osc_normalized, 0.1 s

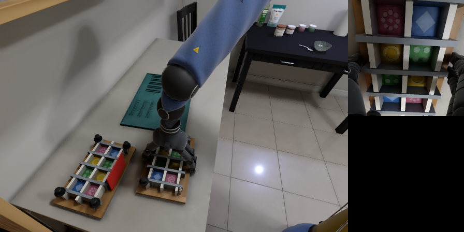R 299 -866 24, 1 0 -100, -43 90 0, 152, tips 0 -92 176, 15 89 177, -15 90 178. Base. Camera 598 -643 623, -58 -41 -70, -60 80 3

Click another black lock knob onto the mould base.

[0.000, 0.000, 0.000, 0.000, 0.000, 0.000, -0.88, 0.000, -0.007, 0.002, 0.000, 0.014, -0.004, 0.000, 0.015, -0.004, 0.000, 0.000, 0.000]
